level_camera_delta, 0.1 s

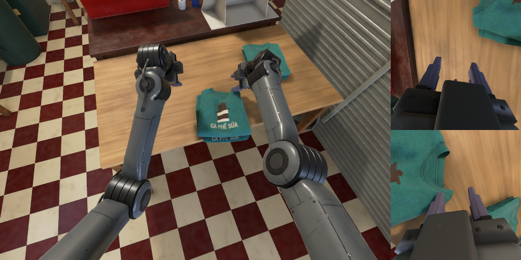R 172 610 557, -27 87 41, -7 -44 89, 49. L -69 516 509, 20 82 53, 7 53 -84, 58. Base. Head 5 62. Camera 1472, 0 88 47, 100 0 0

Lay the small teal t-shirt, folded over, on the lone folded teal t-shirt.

R501493500501500501500 L500500500 B500500500
